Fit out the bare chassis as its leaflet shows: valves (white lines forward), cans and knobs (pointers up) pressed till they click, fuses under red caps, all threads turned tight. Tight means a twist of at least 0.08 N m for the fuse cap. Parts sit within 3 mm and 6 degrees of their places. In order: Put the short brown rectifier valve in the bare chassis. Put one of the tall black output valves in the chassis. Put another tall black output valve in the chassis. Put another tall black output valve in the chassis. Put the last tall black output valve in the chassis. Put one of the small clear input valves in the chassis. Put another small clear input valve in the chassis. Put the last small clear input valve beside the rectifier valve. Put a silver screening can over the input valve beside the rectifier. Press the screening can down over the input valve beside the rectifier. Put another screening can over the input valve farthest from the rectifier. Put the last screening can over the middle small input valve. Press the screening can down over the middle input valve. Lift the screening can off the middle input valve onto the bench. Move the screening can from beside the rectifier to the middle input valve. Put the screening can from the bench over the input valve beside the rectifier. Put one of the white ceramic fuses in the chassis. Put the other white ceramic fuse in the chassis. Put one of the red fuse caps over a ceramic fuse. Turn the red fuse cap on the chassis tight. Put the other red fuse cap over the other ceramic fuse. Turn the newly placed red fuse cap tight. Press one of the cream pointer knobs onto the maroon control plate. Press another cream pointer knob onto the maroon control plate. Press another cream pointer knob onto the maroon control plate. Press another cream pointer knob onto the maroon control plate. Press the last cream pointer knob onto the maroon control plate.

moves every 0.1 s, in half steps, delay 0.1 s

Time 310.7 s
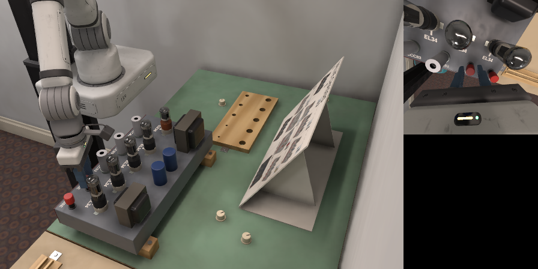C539 R419667421500600500520500402030e411541483

R500500500500404500500
R500500500499432498500
R501500502499460498500
hold
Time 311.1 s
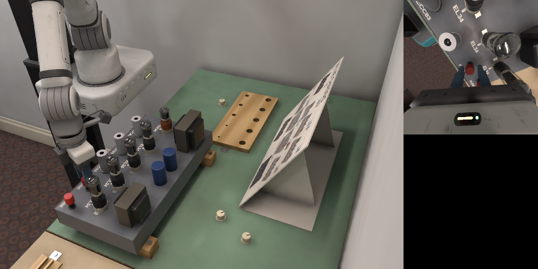C539 R419668421501600500572500431030e411541483

R500498500
hold
R500500500500500500484
R500500500
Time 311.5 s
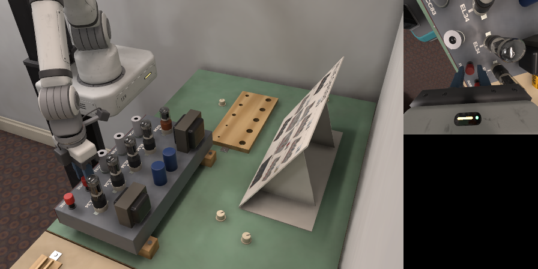C539 R419667421501600500575500433030e411541483

hold
hold
hold
hold
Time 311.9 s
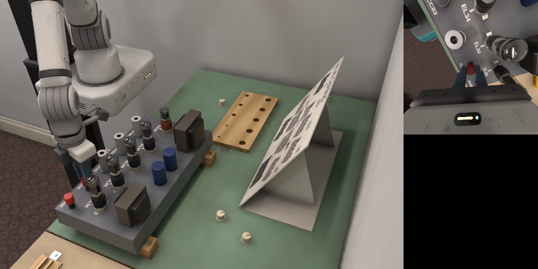C539 R419668421501600501575500434021e411541483

R502500496498508501500
R502500496498524501500
R502500496500552500500
R502500496499584498500
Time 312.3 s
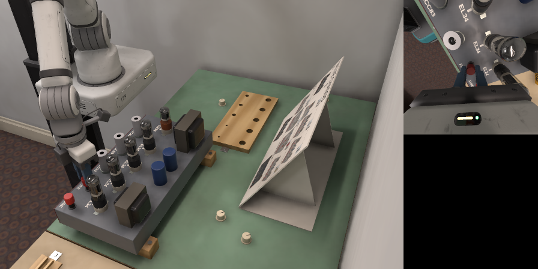C539 R419668421500600501567500425020e411541483

R502500496500606500500
R501500497500614500500
R501500497500614500500
R502500499500614500500
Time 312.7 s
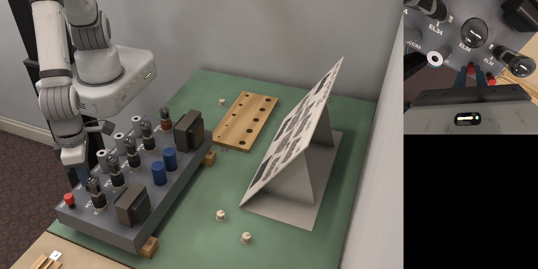C539 R419668421500600500498500400020e411541483

R502498499500614500500
R502498499500614500500
R502498499500614500500
R503498501499614498500
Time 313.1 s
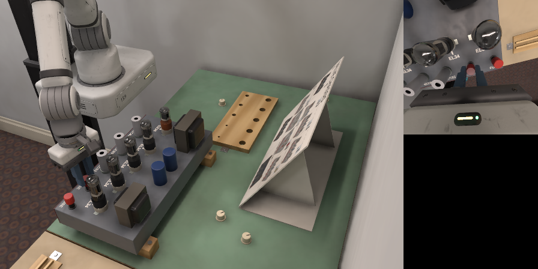C539 R419668421500600500425500433020e411541483

R503498501499612498500
R503498501500612500500
R503498501500614500500
R503498501499614498500
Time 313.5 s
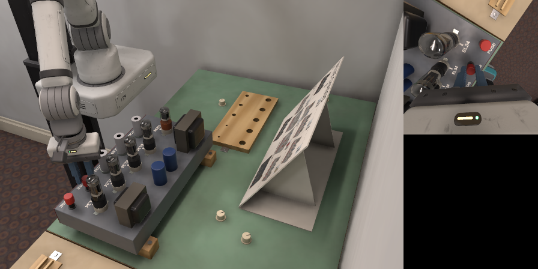C539 R419668421499600500400499509020e411541483

R504498502499614498500
R506498501500614500500
R506498501499612498500
R506498501499612498500
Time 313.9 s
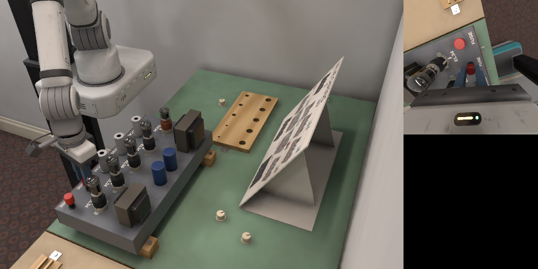C539 R419668421499600500439499579020e411541483

R506498501501614497500
R506498499499614498500
R506498499499614498500
R506498499499614498500
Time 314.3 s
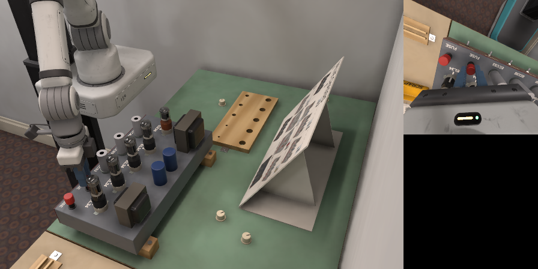C539 R418668421499600500516500599020e411541483

R506498499499614498500
R506498499499614498500
R503498498499598498500
R501500502500570500500
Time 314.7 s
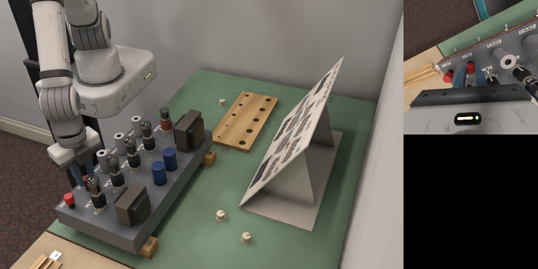C539 R419668421500600500582500557021e411541483

R502500503500540500500
R502500503502518499500
hold
hold
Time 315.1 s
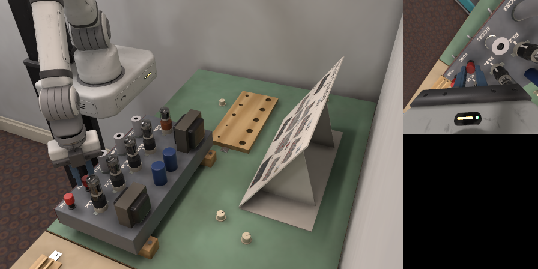C539 R419668421500600500594500534020e411541483

R502500503500500500514
hold
hold
hold
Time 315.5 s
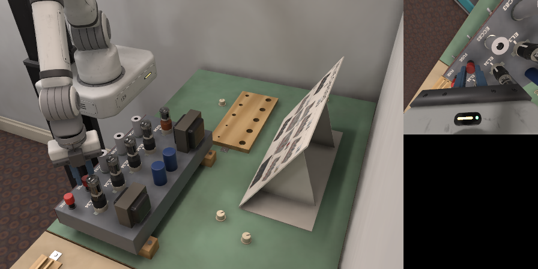C539 R419668421500600500594500534020e411541483

hold
hold
hold
hold
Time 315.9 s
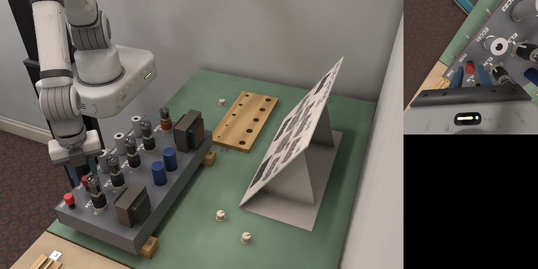C539 R419668421500600500594500534034e411541483

R500484500
R500466500500496500506
R503438501500484500500
R510416501500470500500
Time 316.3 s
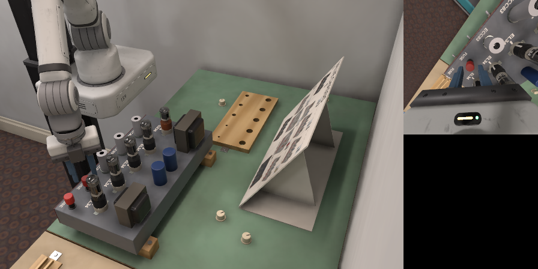C539 R420659421500600500591500541040e411538487

R526404500500450500500
R545410501500432500500
R569432498501422502500
R588458495503418501500
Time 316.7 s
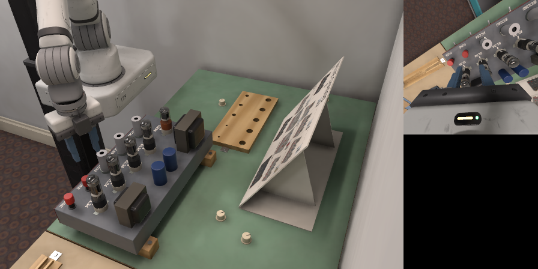C539 R428643421500600500566500575040e413533496

R597480494502416499500
R597494494502416499500
R596502493500416500500
R596506493500414500500
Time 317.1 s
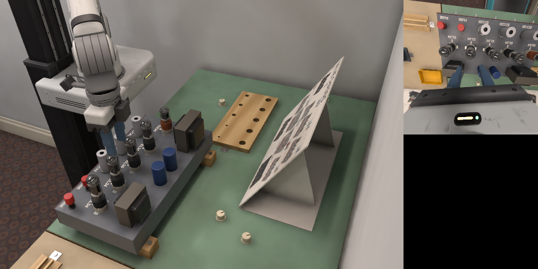C539 R449641420499600501511499599040e421536494

R594510492499414498500
R589514492501416497500
R588518491502416499500
R590522490500414500500
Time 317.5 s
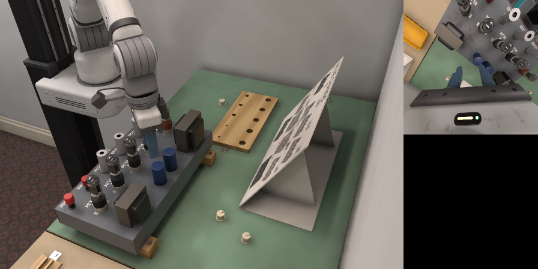C539 R468643418499600501451499587040e431541490

R590530490499414498500
R585538490499416498500
R580550489500416500500
R577562488500416500500
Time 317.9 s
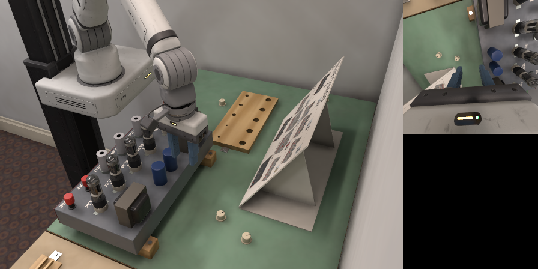C539 R486651416499600500409499542040e442550484

R569576490499416498500
R559588492499418498500
R542600496500424500500
R528604497500436500500
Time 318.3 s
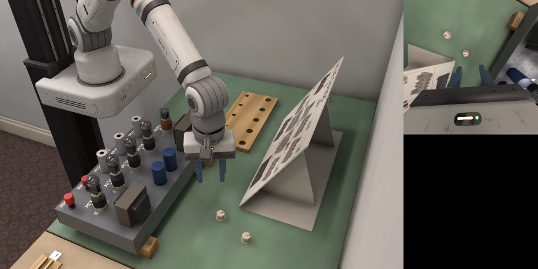C539 R499669414499600500401499485040e452562477

R517596497499460498500
R508578498499482498500
R502552499
R500530500
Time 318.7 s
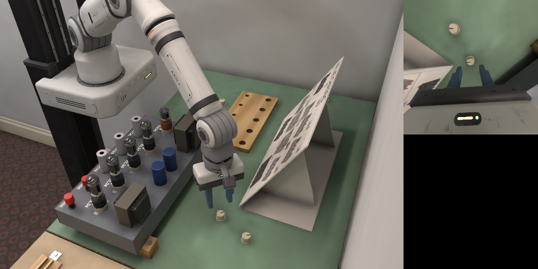C539 R501686413500600500406500466040e456572472

R498512501500500500500
hold
hold
R500498500
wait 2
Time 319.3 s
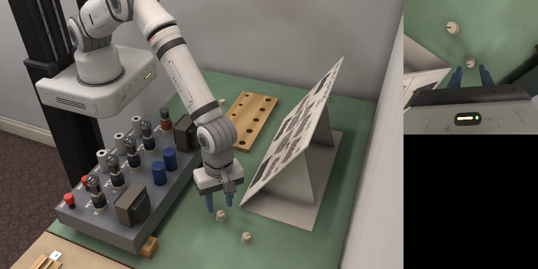C539 R501688413500600500406500466040e456573472

hold
R501498497500512500500
R501500497500528500500
R500504496500550500500
R501506494500568500500
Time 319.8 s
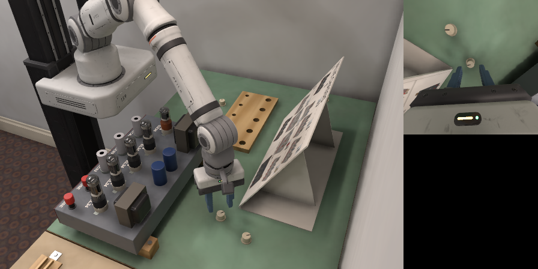C539 R501688413499600500402499479040e457574472

R502508496500578500500
R501510497500580500500
R500512500500580500500
R500512500499576498500
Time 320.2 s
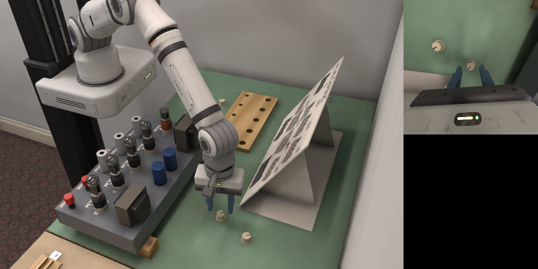C539 R501690412499600500406499534040e457576471

R500516500499558498500
R500522500500538500500
R500522500500518500500
R500520500500506500460
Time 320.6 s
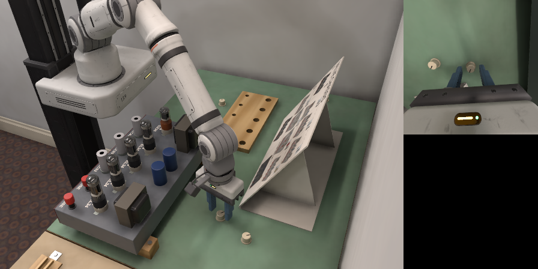C539 R501694412500600500425500567040e458578470

hold
hold
R500498500
hold
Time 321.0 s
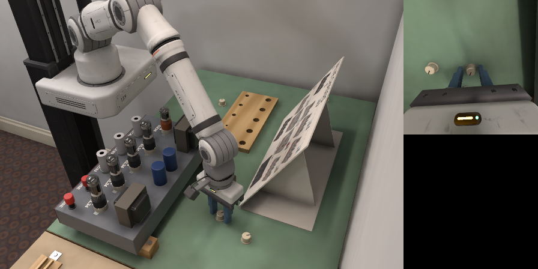C539 R501696412500600500426500567027e458579469

hold
hold
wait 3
R499486498500496500500
R498468497498492501500
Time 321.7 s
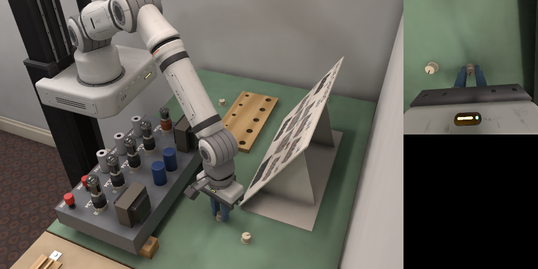C539 R501695412500600500426500567019e458579470

R492438491498478504500
R487416487496466505500
R480400482494462506500
R469396484495466503500
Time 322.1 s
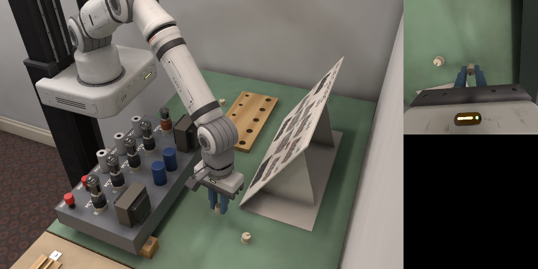C539 R500681410498600497415499553019e454569473

R457396484497474499500
R445400487500482496500
R434410491502492492500
R426420494503502486500
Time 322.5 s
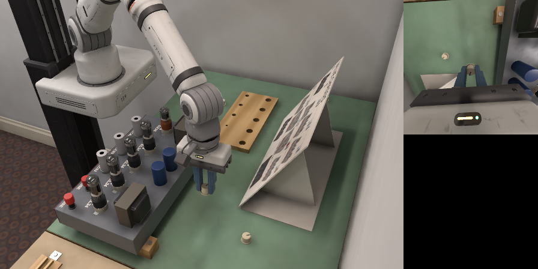C539 R490660407500600495407502537019e444556478

R416430497506510482500
R409438502507514481500
R404448505509516480500
R402456508511518479500
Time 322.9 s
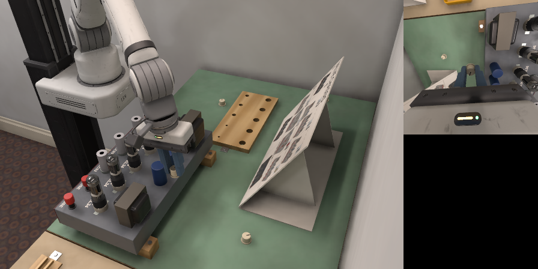C539 R472646407513599499411512544019e429545483

R398466513512518478500
R396474517515518479500
R394486523519516477500
R395498524521512473500
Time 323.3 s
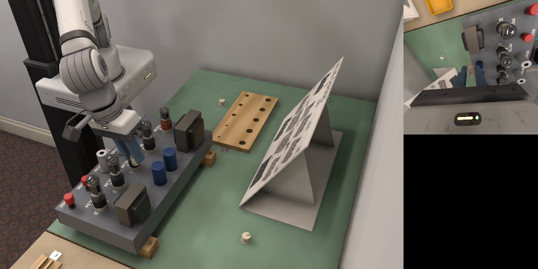C539 R451639410529596505420521557019e414539486

R398512529522510470500
R402524532521510466500
R409538532522512459500
R416548531521516454500
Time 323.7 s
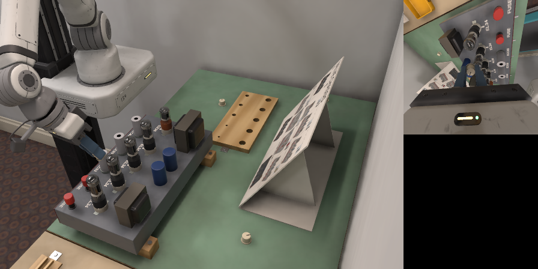C539 R430643416551584516431529566019e400542482

R422558526517524452500
R427564523515532451500
R433570520512542450500
R437574515512550450500
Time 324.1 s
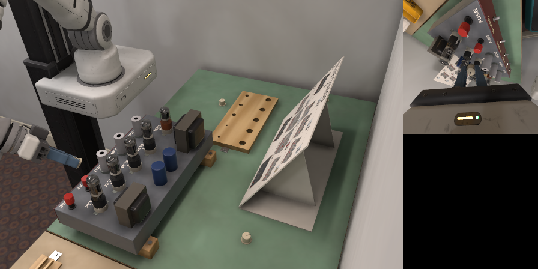C539 R414655421580559512459540581019e381554473

R442578512510554452500
R445582510508556453500
R451582509503552451500
R459576506499546452500
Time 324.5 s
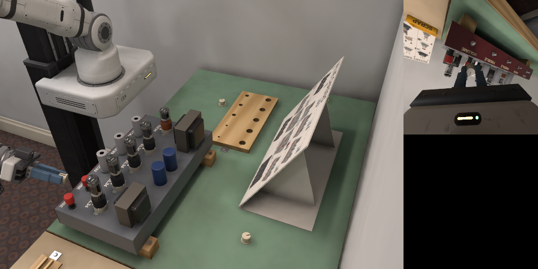C539 R401671424594527480508541591019e360574466

R474560504493536462500
R489540502493524474500
R503520498494512487500
R512508493
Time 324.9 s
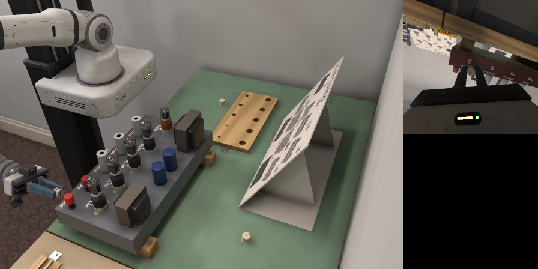C539 R397682424591501458539538584019e352591462

R510500494500500500500
hold
hold
hold
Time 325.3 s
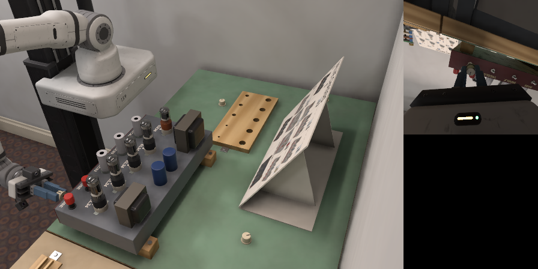C539 R398683423590501457540538583019e353591462

hold
R510496494499500498500
R520494487498500497500
R525496487
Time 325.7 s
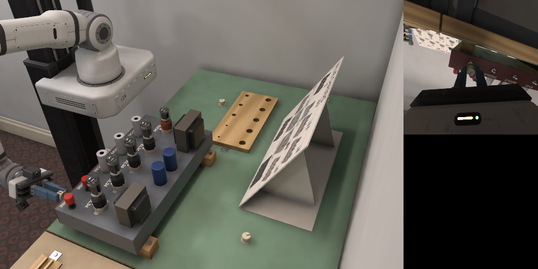C539 R400682422590499457540539583019e354592460

R520500490
R516500492
R516500492
R517500494
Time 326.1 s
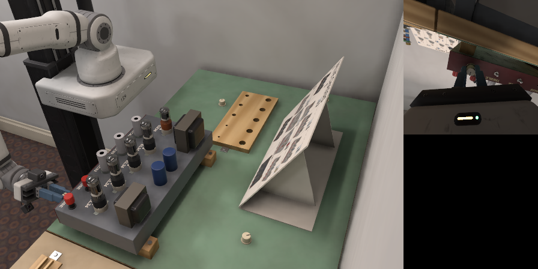C539 R404682420590499457540539583019e358592459

R515500493
R513500494
R519500493
R523500491
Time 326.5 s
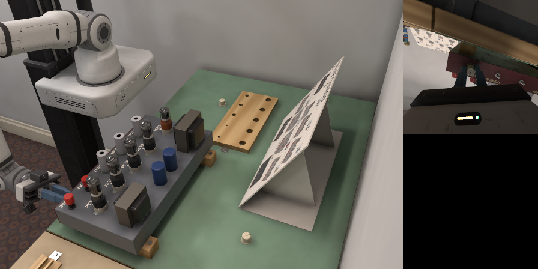C539 R405682419590499457540539583019e359592458

R526500489
R531500486
R536500485
hold
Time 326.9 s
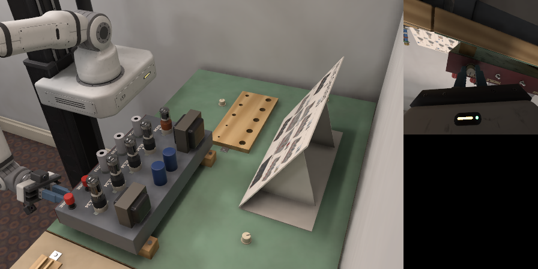C539 R406682419590499457540539583019e359592458

hold
hold
R517500494
R506500499
R499500503
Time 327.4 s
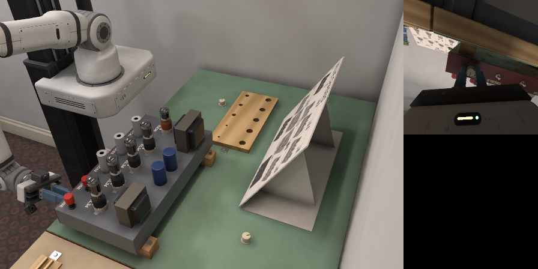C539 R406682419590499457540539583019e359592458

R495500503
hold
hold
R495500503500500500517
hold
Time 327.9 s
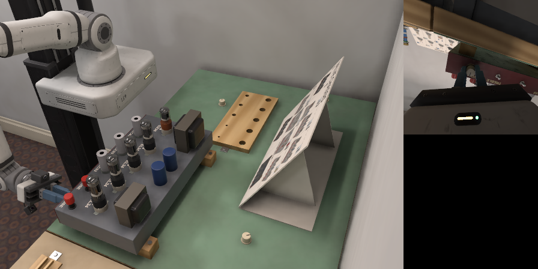C539 R406682419590499457540539583019e359592458

hold
hold
hold
hold
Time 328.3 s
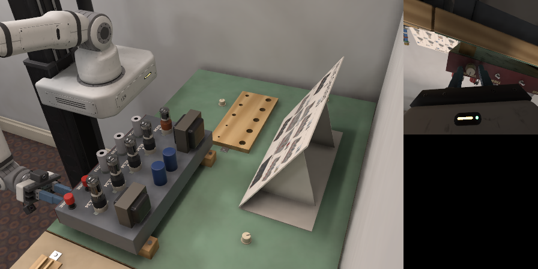C539 R405682419590499457540539583036e358592458

hold
hold
R490498506
R480494513500498500504
R481474514500492504500
